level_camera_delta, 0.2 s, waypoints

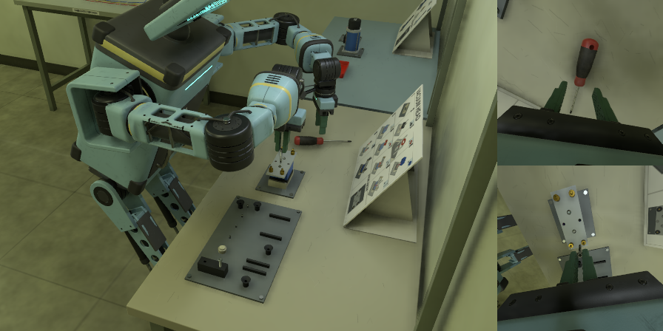R 99 695 1091, -1 100 2, 93 1 -36, 10. L 252 785 1364, 0 100 0, -10 0 100, 48. Base. Camera 856, 0 57 82, 100 -1 0

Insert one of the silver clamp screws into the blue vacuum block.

R524510537500500500490 L500501500 B500500500
